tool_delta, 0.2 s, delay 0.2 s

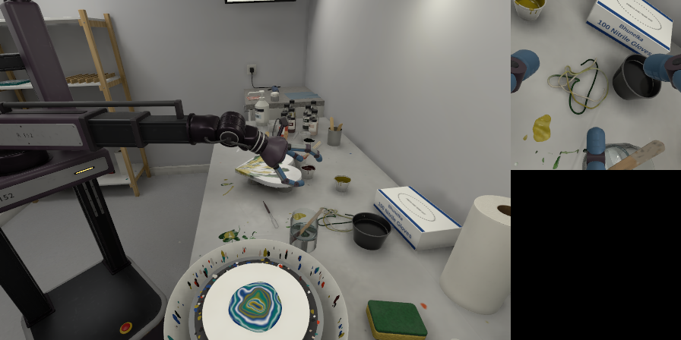R 135 349 664, 83 54 13, 15 0 -99, 88, tips 0 -57 147, 43 25 147, -42 24 147. Camera 541, -2 47 88, 100 3 0

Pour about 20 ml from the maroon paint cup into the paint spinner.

R490389574535469484489t500506500i493496500m506496499
